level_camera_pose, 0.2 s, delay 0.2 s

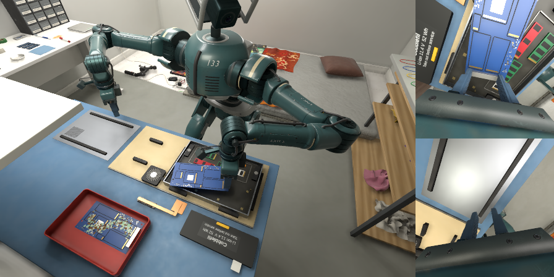R -386 546 671, 0 100 -1, -36 1 93, 30. L 67 564 361, 1 100 1, 11 -1 99, 55. Base. Camera 637, 0 73 69, 100 0 0
R404636418500600499464501593030 L517641340501600501511499599055 B500500500

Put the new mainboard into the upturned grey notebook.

L530642328500600500536500593046
